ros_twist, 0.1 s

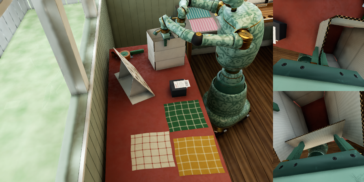R 473 -111 253, 21 4 -98, 12 -99 -1, 100. L 587 9 253, 1 -4 -100, 15 -99 4, 3. Base. Camera 744 1640 1353, 6 -72 -70, -99 3 -11

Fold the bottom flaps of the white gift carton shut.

right_twist: {linear: {x: -0.019, y: 0.000, z: 0.035}, angular: {x: 0.04, y: -0.01, z: 0.00}}
right_gripper: {position: 0.100}
left_twist: {linear: {x: 0.008, y: 0.008, z: -0.003}, angular: {x: -0.04, y: -0.02, z: 0.06}}
left_gripper: {position: 0.000}
cmd_vel: {linear: {x: 0.000, y: 0.000}, angular: {z: 0.00}}
